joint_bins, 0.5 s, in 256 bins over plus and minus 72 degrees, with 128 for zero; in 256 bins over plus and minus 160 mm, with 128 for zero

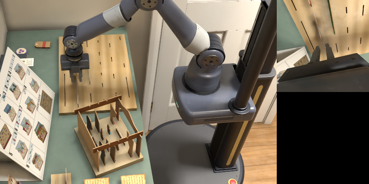R joints 6 50 72 0 58 -96, 584 -58 84, -1 0 -100, -100 0 1, 22. Torso joints 498. Base. Camera 561 1105 1283, -14 -66 -74, -99 14 6

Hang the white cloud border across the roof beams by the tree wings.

128 130 128 128 126 128 50 128 128 128 128
